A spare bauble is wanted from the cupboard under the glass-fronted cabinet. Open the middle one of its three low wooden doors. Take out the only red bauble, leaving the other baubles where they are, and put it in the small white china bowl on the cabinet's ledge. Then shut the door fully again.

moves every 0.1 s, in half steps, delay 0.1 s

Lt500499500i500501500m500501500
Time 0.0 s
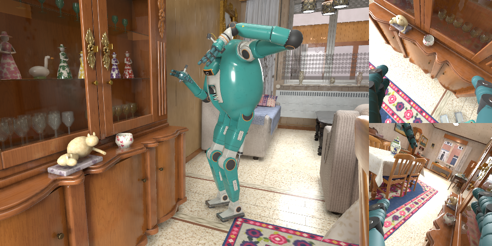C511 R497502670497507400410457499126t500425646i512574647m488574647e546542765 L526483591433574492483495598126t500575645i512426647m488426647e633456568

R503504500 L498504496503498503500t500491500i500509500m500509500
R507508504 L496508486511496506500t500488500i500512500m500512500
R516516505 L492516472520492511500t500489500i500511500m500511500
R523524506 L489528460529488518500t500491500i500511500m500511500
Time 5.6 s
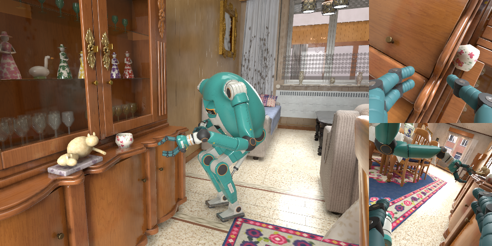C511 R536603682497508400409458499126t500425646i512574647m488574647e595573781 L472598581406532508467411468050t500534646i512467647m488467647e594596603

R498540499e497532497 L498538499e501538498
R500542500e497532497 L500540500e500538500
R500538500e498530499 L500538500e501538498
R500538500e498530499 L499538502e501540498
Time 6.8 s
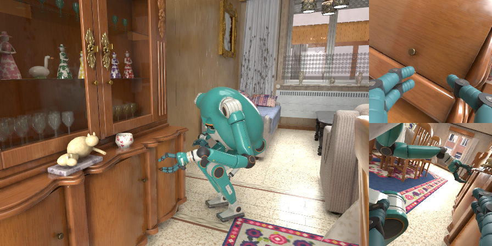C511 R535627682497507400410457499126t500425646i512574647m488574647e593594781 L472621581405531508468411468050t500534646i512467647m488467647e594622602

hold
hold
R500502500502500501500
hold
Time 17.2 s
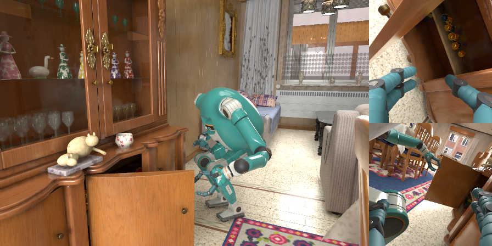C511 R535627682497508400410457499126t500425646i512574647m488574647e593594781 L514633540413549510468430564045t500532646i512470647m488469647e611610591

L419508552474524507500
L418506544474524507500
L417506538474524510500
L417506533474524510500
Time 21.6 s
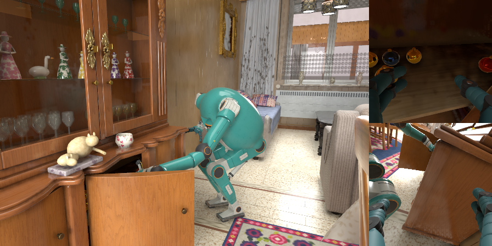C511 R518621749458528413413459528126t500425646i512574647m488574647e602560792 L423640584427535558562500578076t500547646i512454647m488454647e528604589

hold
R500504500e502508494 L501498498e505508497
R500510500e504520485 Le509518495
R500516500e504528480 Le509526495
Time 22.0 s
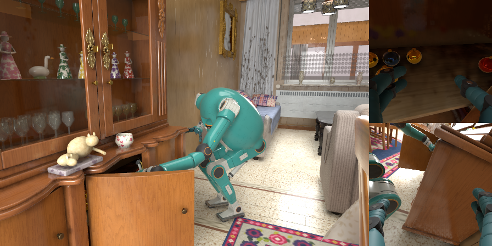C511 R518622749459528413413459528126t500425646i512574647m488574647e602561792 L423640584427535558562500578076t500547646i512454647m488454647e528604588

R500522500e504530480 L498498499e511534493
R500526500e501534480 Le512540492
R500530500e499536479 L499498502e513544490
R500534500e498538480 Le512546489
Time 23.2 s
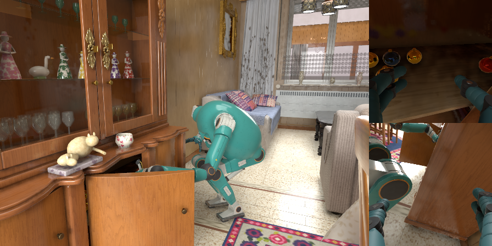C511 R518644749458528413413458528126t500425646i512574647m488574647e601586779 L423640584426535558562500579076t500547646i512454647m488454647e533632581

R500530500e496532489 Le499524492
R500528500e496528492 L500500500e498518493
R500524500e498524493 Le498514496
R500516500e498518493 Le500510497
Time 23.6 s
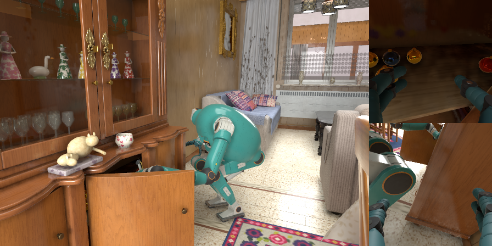C511 R518651749458528413413459528126t500425646i512574647m488574647e600593777 L423640584426535558562500579076t500547646i512454647m488454647e533637579

R500510500e498512496
R500506500e501508496 Le500502500
hold
hold
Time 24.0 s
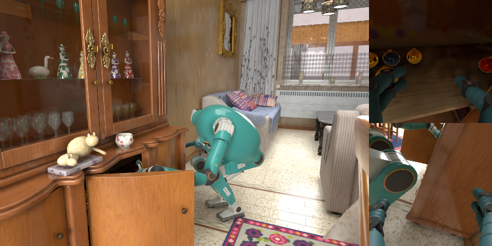C511 R518653749459528413413459528126t500425646i512574647m488574647e600596775 L423640584426535558562500579076t500547646i512454647m488454647e533638578

hold
L492506506500506500500
L486512514502512501500
L477516525502520501500
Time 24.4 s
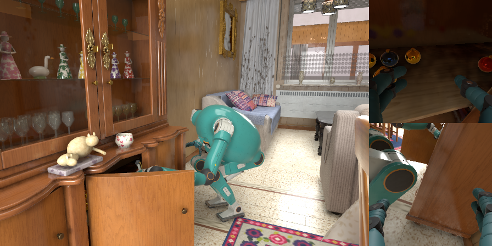C511 R518653749459528413413459528126t500425646i512574647m488574647e600596775 L422641585429534561565500576076t500547646i512454647m488454647e530637579

L470522537499528502500
L468520549499532502500
L473516555500536500500
L478510562500536500500
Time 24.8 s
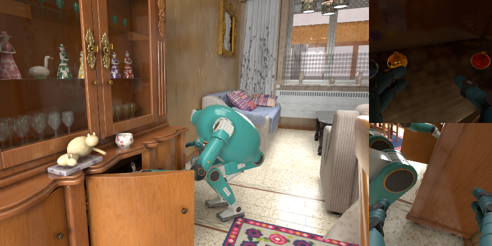C511 R518653749459528413413459528126t500425646i512574647m488574647e600596775 L416645596446533577582500558076t500547646i512454647m488454647e515630583

L484506567498536499500
L493506569498536499500
L501504568500534500500
L507504568500530500500
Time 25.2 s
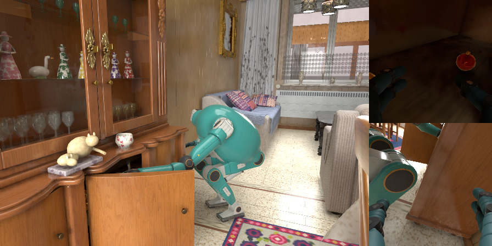C511 R518653749459528413413459528126t500425646i512574647m488574647e600596775 L414647609466533588593500536076t500547646i512454647m488454647e504622587

L511502563497528500500
L516502557497524500500
L517504552500520500500
L513506541500516500500
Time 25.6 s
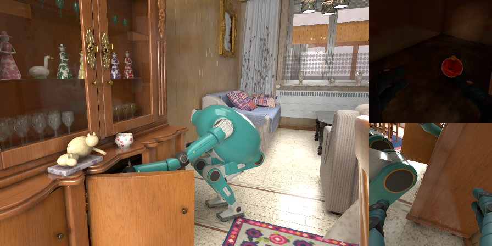C511 R518653749459528413413459528126t500425646i512574647m488574647e600596775 L418647624485534593599501516076t500547646i512454647m488454647e497618595

L509502530500512500500
L506500515
hold
hold
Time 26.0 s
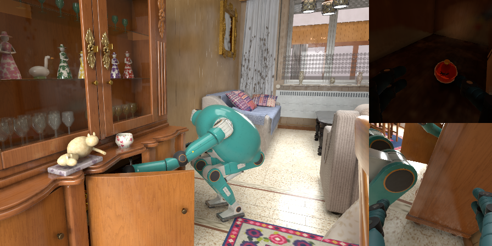C511 R518653749459528413413459528126t500425646i512574647m488574647e600596775 L420648628490534594599501510076t500547646i512454647m488454647e496617596

hold
Le500494490
hold
L500500497e501490483
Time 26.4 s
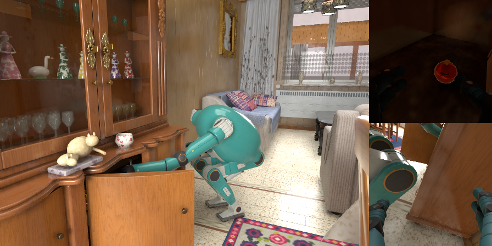C511 R518653749459528413413459528126t500425646i512574647m488574647e600596775 L420648628490534594599501510076t500547646i512454647m488454647e496617595

Le501488480
hold
L498498499e500488487
Le500484484
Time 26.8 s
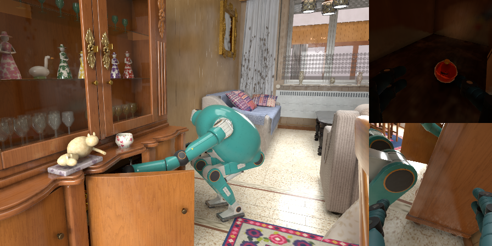C511 R518653749459528413413459528126t500425646i512574647m488574647e600596775 L420648629491534594600501510076t500547646i512454647m488454647e496614592

L500500497e501484486
Le502484488
L500500497
L500500497e499486494
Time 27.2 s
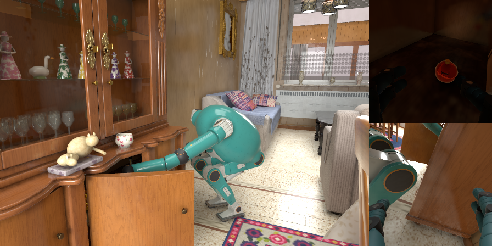C511 R518653749459528413413459528126t500425646i512574647m488574647e600596775 L420648628491534594600500510076t500547646i512454647m488454647e496611589

L498500499499500502500e499482489
Le502480488
L500498500
Le497482495
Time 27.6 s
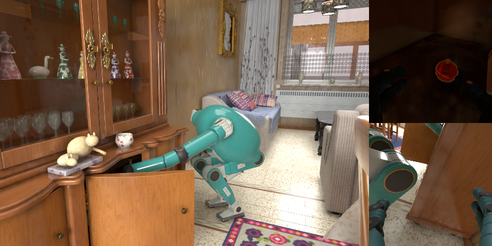C511 R518653749459528413413459528126t500425646i512574647m488574647e600596775 L420648628491534594600501509076t500547646i512454647m488454647e496608588

hold
L498500499e496484499
hold
L498498499
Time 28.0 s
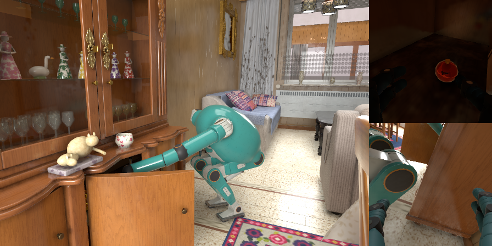C511 R518653749459528413413459528126t500425646i512574647m488574647e600596775 L420648628491534594600501509076t500547646i512454647m488454647e495604587

hold
hold
L503504505
L507508513500502500500
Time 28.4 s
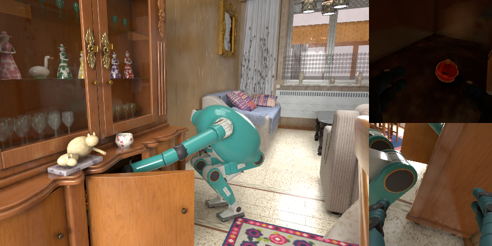C511 R518653749459528413413459528126t500425646i512574647m488574647e600596775 L420648628491534594600501509076t500547646i512454647m488454647e495604587

L512514523498506499500e508514499
L516518531498508499500e509522502
L519520534500508500500e507522501
L519520534500508500500e510522500
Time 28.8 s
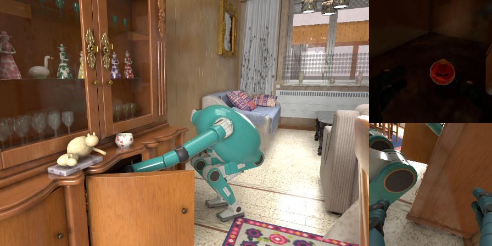C511 R518653749459528413413459528126t500425646i512574647m488574647e600596775 L423651634495534594600500505076t500547646i512454647m488454647e496607587

L519518534501506498500e509524502
L517516530501506498500e510520503
L512512523e507518504
L509510518500502500500e504516501
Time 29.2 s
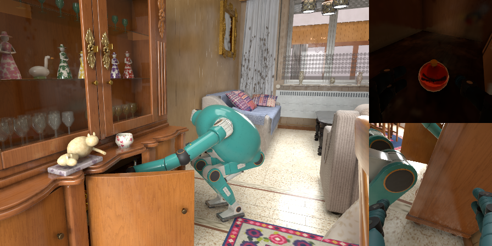C511 R518653749459528413413459528126t500425646i512574647m488574647e600596775 L427655641500534594600500500076t500547646i512454647m488454647e499613587

hold
hold
hold
L500500500
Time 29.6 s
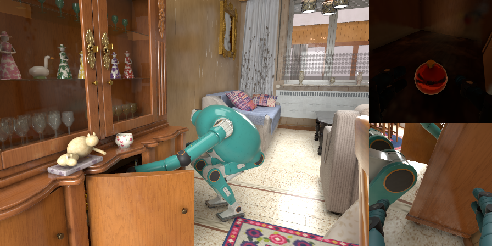C511 R518653749459528413413459528126t500425646i512574647m488574647e600596775 L428655642500534594600500500076t500547646i512454647m488454647e499614587

Lt500496500i500504500m500504500
Lt500495500
Li500505500m500505500
Lt500496500i500505500m500505500
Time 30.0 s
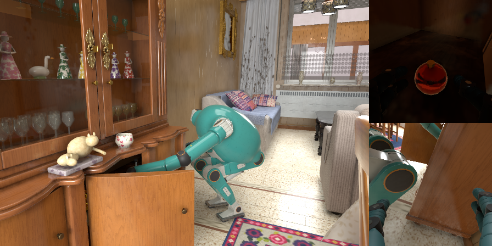C511 R518653749459528413413459528126t500425646i512574647m488574647e600596775 L428655642500534594600500500068t500543646i512458647m488458647e499614587

Lt500496500i500505500m500505500
Lt500495500i500505500m500505500
Lt500495500i500505500m500505500
Lt500495500i500505500m500505500
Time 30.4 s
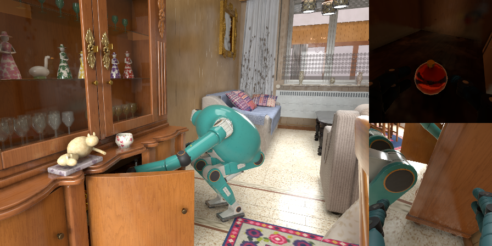C511 R518653749459528413413459528126t500425646i512574647m488574647e600596775 L428655642500534594600500500058t500538646i512463647m488463647e499614587

Lt500495500i500505500m500505500
Lt500495500i500505500m500505500
Lt500495500i500505500m500506500
Lt500495500i500505500m500506500
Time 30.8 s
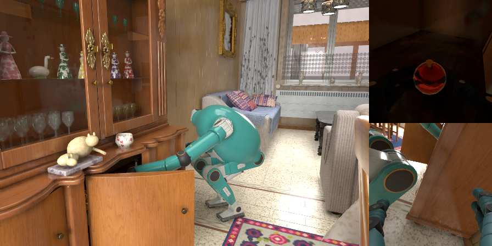C511 R518653749459528413413459528126t500425646i512574647m488574647e600596775 L428655642500534594600500500049t500534646i512468647m488468647e499614587

Lt500499500i500506500m500502500
Lt500496499i500502499m500502499
Lt500492498i500505499m500505499
Lt500487497i500507498m500508498
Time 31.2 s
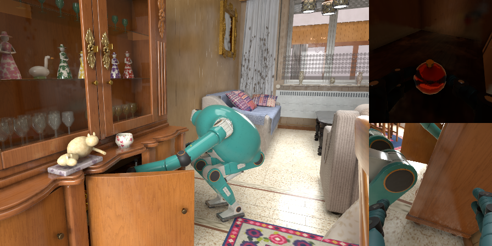C511 R518653749459528413413459528126t500425646i512574647m488574647e600596775 L428655642500534594600500500046t500533646i512470647m488470647e499614587

Li500508498m500509498
Lt500488497i500509498m500510498
hold
hold
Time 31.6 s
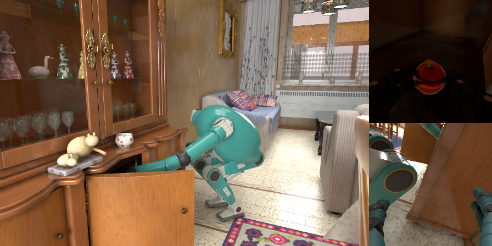C511 R518653749459528413413459528126t500425646i512574647m488574647e600596775 L428655642500534594600500500044t500531645i512470647m488470647e499614587

L498496496
L496492492
L491486482502496501500
L485482475503494500500
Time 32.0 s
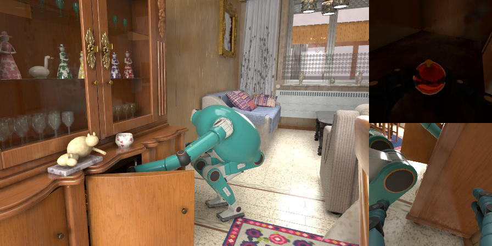C511 R518653749459528413413459528126t500425646i512574647m488574647e600596775 L427654640499534594600500501043t500531645i512470647m488470647e499613587

L479480465501492498500
L478478461500492500500
L478478451499488502500
L478480448499486502500
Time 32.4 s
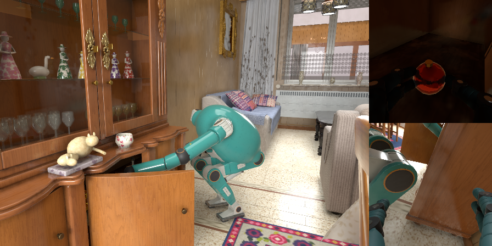C511 R518653749459528413413459528126t500425646i512574647m488574647e600596775 L422650633494533594600500506043t500531645i512470647m488470647e498611587

L478486441498482499500
L479490437498476499500
L480494430500472500500
L483496426500470500500
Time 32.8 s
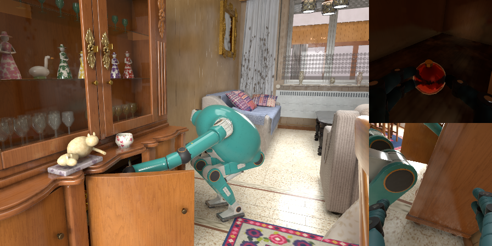C511 R518653749459528413413459528126t500425646i512574647m488574647e600596775 L417647617477534591597500525043t500531645i512470647m488470647e500609582

L488496426500466500500
L497496428500464500500
L506496430500464500500e574520444
L516494430500464500500
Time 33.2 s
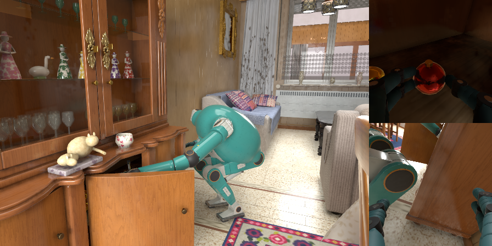C511 R518653749459528413413459528126t500425646i512574647m488574647e600596775 L415646603457535583589500546043t500531645i512470647m488470647e509610573

L528490430502464501500
L539484434502466501500
L552480439502470501500
L564476444502476501500e601486458
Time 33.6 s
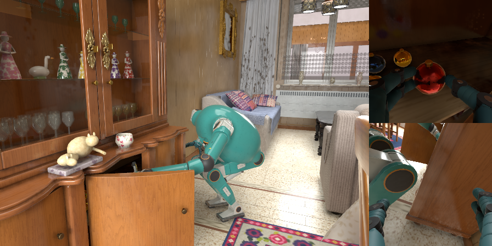C511 R518653749459528413413459528126t500425646i512574647m488574647e600596775 L423643586434534567572500570043t500531645i512470647m488470647e534610558

L576472448502482501500e600484466
L582466453500488500500e595480472
L583458459e587474478
L579452464497500497500e574474485
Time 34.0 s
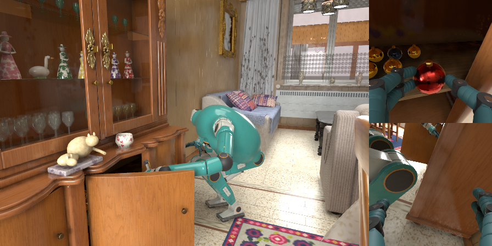C511 R518653749459528413413459528126t500425646i512574647m488574647e600596775 L438636577428534560564500577043t500531645i512470647m488470647e551607553

L575444465497504495500e566464489
L572436469495506493500e557454490
L565428471492506491500e548450492
L559422476492508488500e535452495
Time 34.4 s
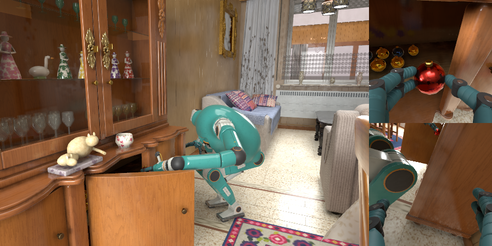C511 R518653749459528413413459528126t500425646i512574647m488574647e600596775 L456622568431541560566501575043t500531645i512470647m488470647e569596550

L549414481492506488500e524446496
L540408483490504487500
L526402487490498487500
L512398492492492488500
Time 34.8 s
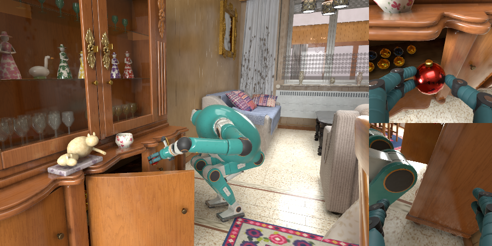C511 R518653749459528413413459528126t500425646i512574647m488574647e600596775 L465602564436552557567500575043t500531645i512471647m488470647e573582549

L500398497492486491500
L488402498492478491500
L475408503495472491500
L464416507496470492500
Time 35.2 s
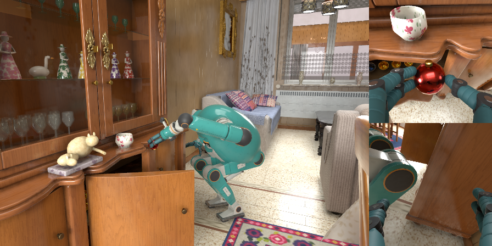C511 R518653749459528413413459528126t500425646i512574647m488574647e600596775 L462581563433560543554500584043t500531645i512471647m488470647e571570550

L454424509497468495500
L450432511498466496500
L456444510500472497500
L467458509498478499500
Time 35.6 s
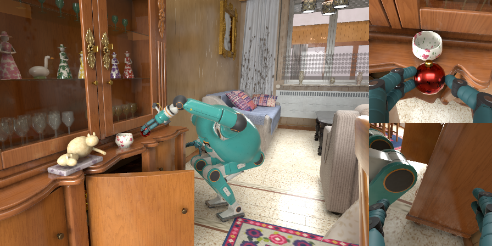C511 R518653749459528413413459528126t500425646i512574647m488574647e600596775 L452566565427564525533500594043t500531645i512471647m488470647e565553555

L482478503498488499500
hold
hold
hold
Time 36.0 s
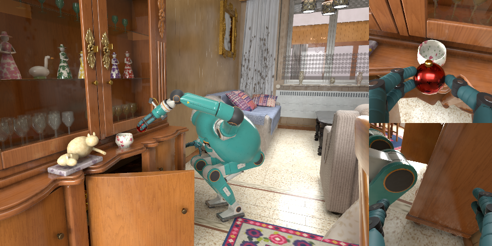C511 R518653749459528413413459528126t500425646i512574647m488574647e600596775 L449563565427565521528500596043t500531645i512471647m488470647e563549556

L489498504
L477496507497502500500
L459494513494502498500
L446490518493502496500
